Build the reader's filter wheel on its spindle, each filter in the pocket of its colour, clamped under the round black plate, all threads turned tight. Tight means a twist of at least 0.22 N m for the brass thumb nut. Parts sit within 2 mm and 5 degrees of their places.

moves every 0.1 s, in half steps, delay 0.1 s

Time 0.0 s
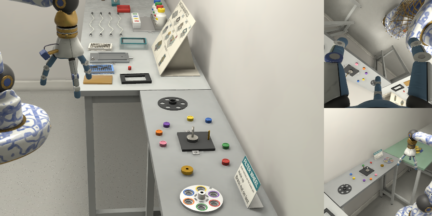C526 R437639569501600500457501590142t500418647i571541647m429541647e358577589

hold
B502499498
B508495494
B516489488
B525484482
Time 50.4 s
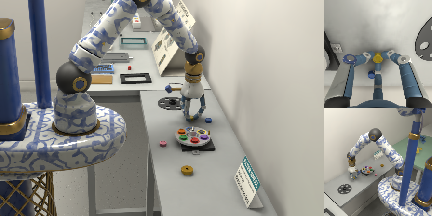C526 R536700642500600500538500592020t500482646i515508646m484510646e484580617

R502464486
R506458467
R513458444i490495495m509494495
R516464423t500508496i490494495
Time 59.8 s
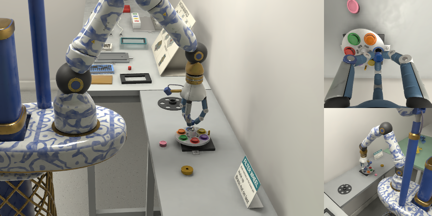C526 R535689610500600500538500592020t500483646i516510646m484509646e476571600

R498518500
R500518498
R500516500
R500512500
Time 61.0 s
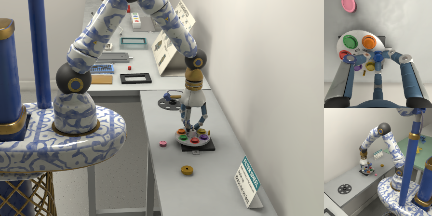C526 R535694610500600500538500592022t500481647i518509646m484510647e479573600

Rt500498500i502501500m498501500
Rt500497500i503502500m497501500
hold
Rt500497500m498501500
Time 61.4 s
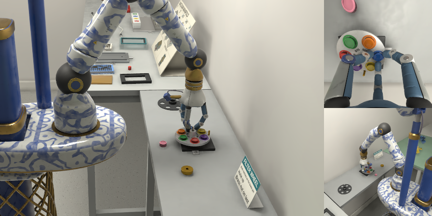C526 R535694610500600500538500592027t500479647i520511646m482511646e479573600

hold
hold
R500494500m499501500
R500484500
R499472506i499500500
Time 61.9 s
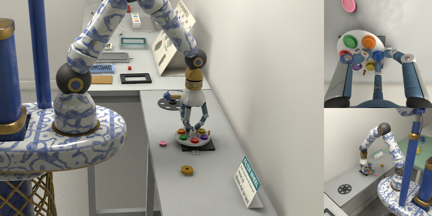C526 R535693610500600500538500592030t500477647i521511646m481511646e478572600

R494460519500498500500
R489456542t500494500i505503500m495503500
R485458571500498500500
R481466589m495502500
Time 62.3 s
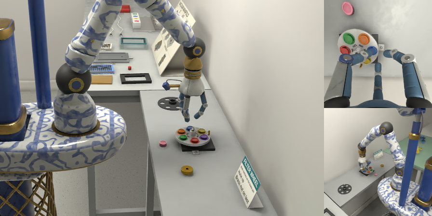C526 R533684619501600500537500593037t500472647i523513646m477513646e472569602

R479474600500498502500
R477482604500496502500
R477488606
R477494606502498500500e495510543
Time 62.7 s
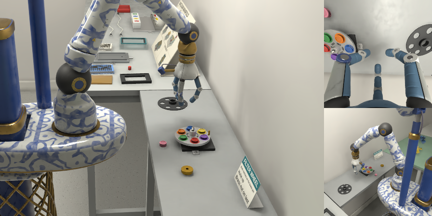C526 R528680641500600499535501594042t500471647i525514646m475514646e470570609

R476498608
R477502606502498500500
R479506602
R479510589502498500500
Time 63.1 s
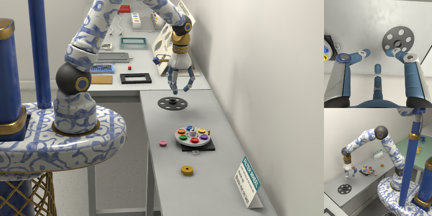C526 R523680664500600499534501594042t500471647i525514646m475514646e470574619

R483512571
R489510552
R492508533
R496506517
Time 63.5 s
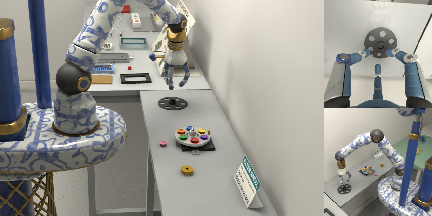C526 R520682676500600500534500594042t500471647i525514646m475514646e472577626

R499502506500498500500
hold
hold
hold
R502526500500498500500
